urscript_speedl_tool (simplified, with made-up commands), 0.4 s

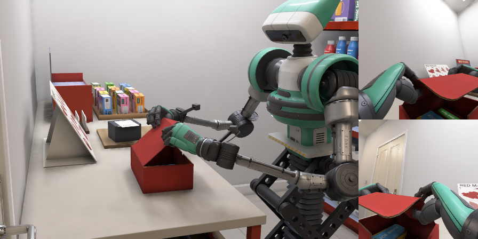R -71 338 1411, -13 40 -91, -59 -77 -25, 13, tips 15 28 124, 26 56 124, 6 56 125, -10 43 56, -22 42 51. L -30 336 1245, -57 40 72, 64 77 9, 1, tips 14 -33 123, 18 -49 124, 6 -48 124, -10 -43 56, -22 -42 51. Base. Camera 1379, 0 22 98, 100 -1 0

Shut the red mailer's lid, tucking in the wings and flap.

right: speedl(in_tool([0.000, 0.000, 0.000, 0.00, 0.00, 0.00]), a=5)
right: rq_move(92)
right: set_thumb([0.001, -0.057, 0.000])
right: set_index([-0.005, 0.044, 0.003])
right: set_middle([0.000, 0.043, 0.001])
right: set_ring([0.000, -0.005, 0.015])
right: set_little([0.002, -0.004, 0.010])
left: speedl(in_tool([0.000, 0.000, 0.000, 0.00, 0.00, 0.00]), a=5)
left: rq_move(255)
left: set_thumb([-0.002, 0.002, 0.002])
left: set_index([0.001, -0.002, 0.003])
left: set_middle([0.000, 0.000, 0.000])
left: set_ring([0.000, 0.000, 0.000])
left: set_little([0.000, 0.000, 0.000])
set_base([0.000, 0.000, 0.000])
